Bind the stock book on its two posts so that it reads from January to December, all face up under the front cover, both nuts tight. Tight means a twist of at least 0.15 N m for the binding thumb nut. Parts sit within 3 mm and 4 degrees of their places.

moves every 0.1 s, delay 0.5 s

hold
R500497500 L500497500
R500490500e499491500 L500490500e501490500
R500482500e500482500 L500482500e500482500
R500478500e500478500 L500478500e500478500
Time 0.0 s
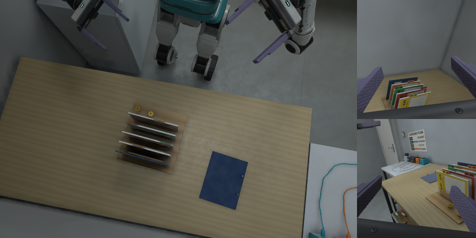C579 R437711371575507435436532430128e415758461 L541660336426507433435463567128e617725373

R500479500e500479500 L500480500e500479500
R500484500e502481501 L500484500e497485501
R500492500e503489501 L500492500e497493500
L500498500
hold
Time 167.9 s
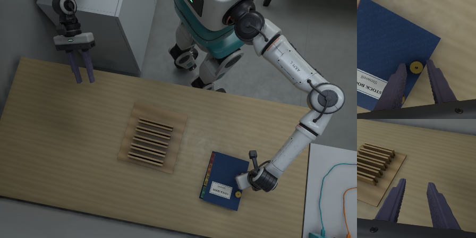C579 R406723328508564423401513500041e416651448 L565766239500600499595500532038e603670298

L499476510487492501500
L500477510487492501500
L499477510487493501500
L499479509488493501500
L500482507490494501500
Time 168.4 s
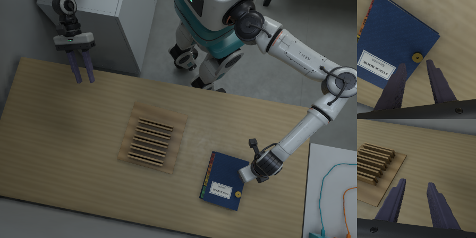C579 R406723328508564423401513500041e416651448 L565752240500598480591508541038e612663308

L500487504493496500500
L500491501496498500500
hold
hold
hold
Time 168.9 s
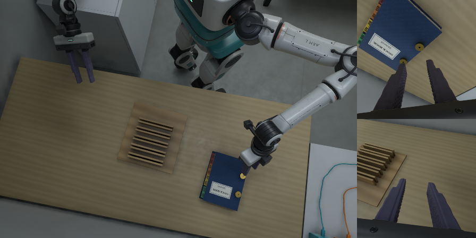C579 R406723328508564423401513500041e416651448 L564739246503590457584521550038e619657320

hold
hold
hold
hold
hold
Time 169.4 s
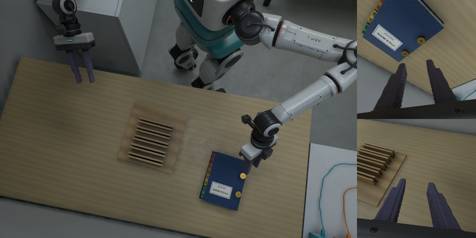C579 R406723328508564423401513500041e416651448 L564735247504587450582525551038e620656323

hold
hold
hold
hold
hold
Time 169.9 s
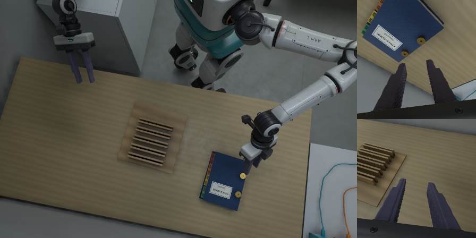C579 R406723328508564423401513500041e416651448 L564735247504587450582525551038e620656322

hold
hold
hold
hold
hold
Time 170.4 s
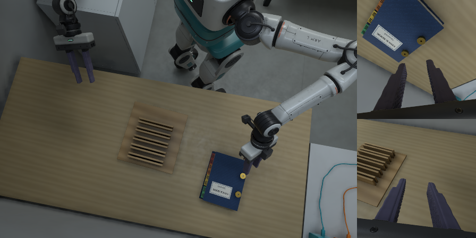C579 R406723328508564423401513500041e416651448 L564735247504587450582525551038e620656322

done
